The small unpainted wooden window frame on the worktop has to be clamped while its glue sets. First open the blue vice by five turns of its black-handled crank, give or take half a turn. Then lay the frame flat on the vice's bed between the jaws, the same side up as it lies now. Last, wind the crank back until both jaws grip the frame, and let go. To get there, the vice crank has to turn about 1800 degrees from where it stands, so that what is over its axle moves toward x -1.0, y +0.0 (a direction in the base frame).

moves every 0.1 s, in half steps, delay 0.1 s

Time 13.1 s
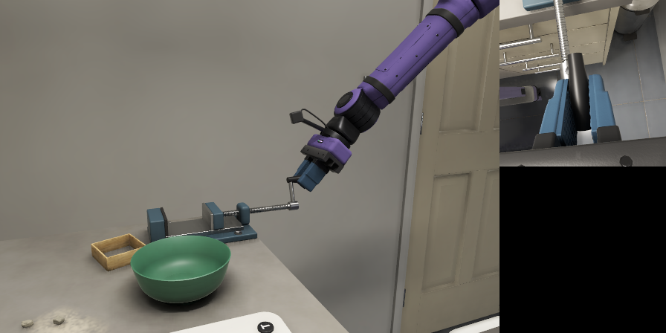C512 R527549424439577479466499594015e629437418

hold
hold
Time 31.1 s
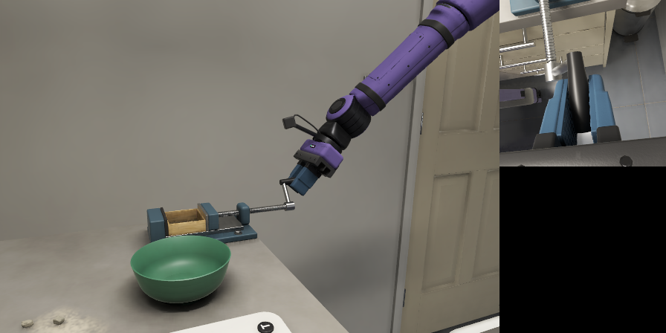C512 R521557434439576478466501594015e624450426

R512600469
R526580430
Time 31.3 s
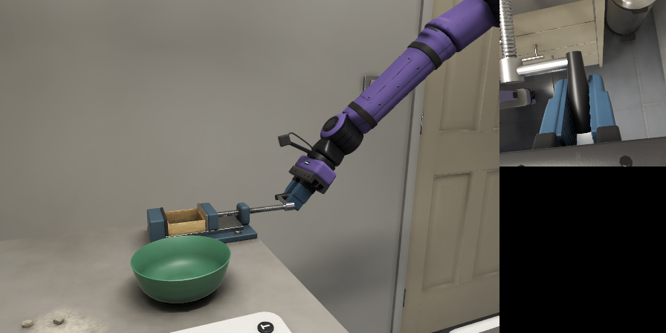C512 R521569434439576478466500594015e624459430

R538536402
R541492395
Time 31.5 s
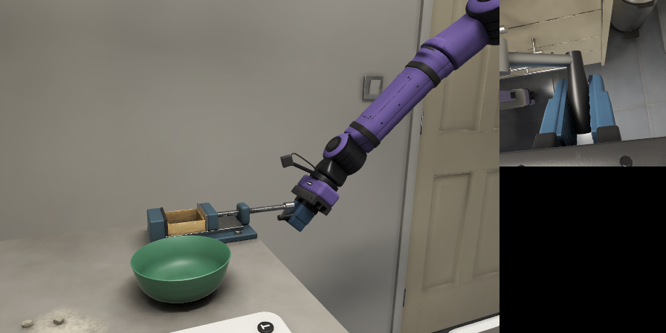C512 R524577426439576478466500594015e625462432

R535444410
R525412435
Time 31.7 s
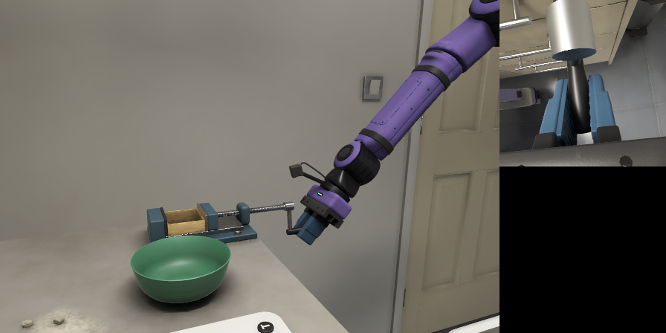C512 R528575415439576478466500594015e627457429

R509396477
R493394517
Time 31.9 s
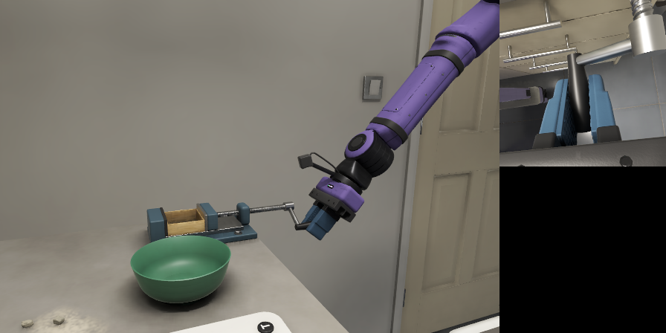C512 R530564410439576478466500594015e630447424

R475416561e497438459
R464448592
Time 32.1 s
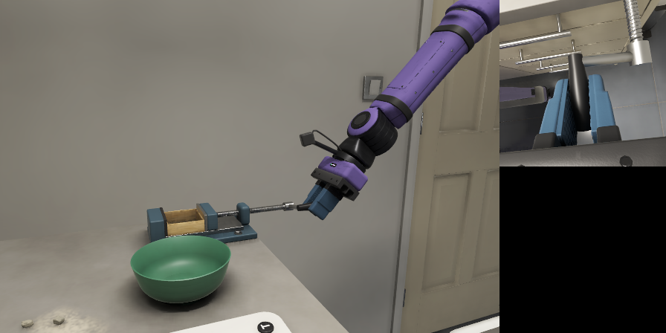C512 R529554412440577477466501594015e630439419

R458498607
R461544595
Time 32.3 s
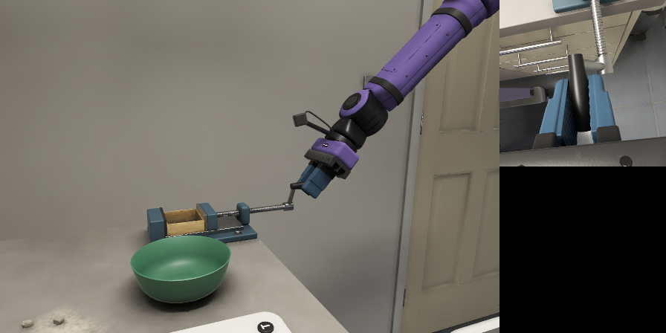C512 R525549423440577478466500594015e627440420

R475572565
R485586536
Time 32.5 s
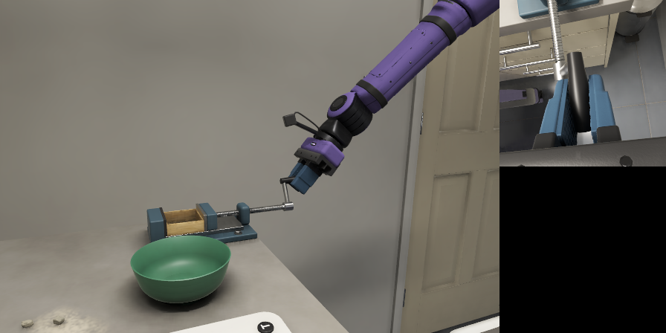C512 R521555432439576477466501594015e624448425

R497576505
R504562488
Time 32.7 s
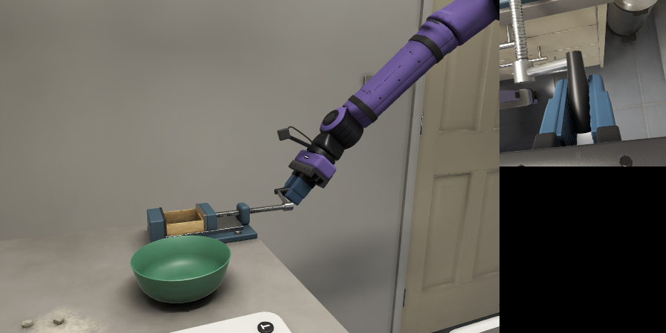C512 R520563435439576478466500594015e623455428

R506538485
hold
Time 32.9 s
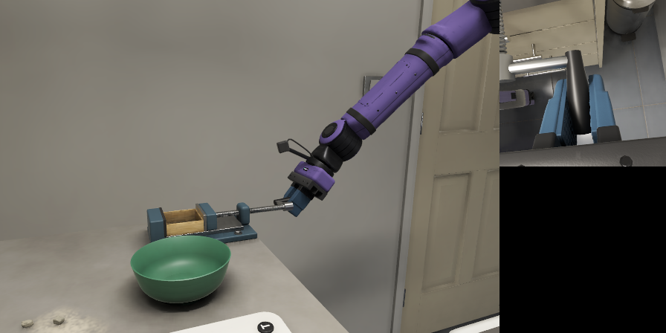C512 R520569434439576478466500594015e623458430

hold
R504504491
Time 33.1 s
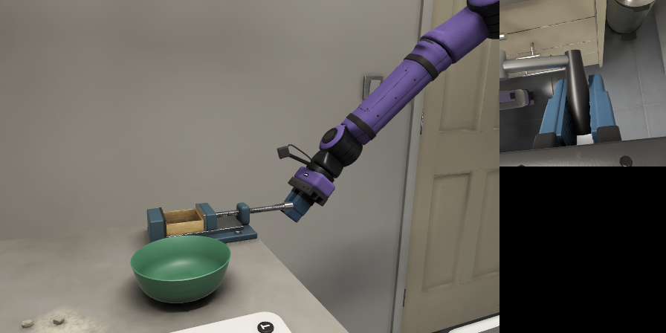C512 R520569434439576478466500594015e623458429

R504504491500500500540
R506504492500500500540
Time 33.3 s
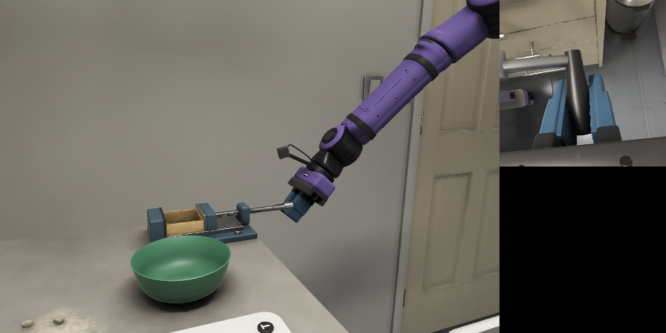C512 R520569434439576478466500594015e623458430

R507500493500502500540
R515484496501502498540
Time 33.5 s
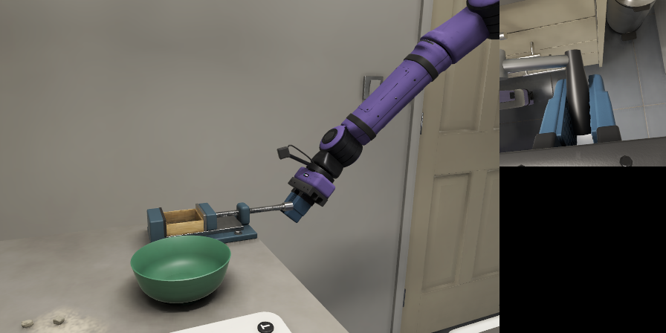C512 R520569434439576478466500594015e623458430

R527462499501502498540
R543436505500500500540
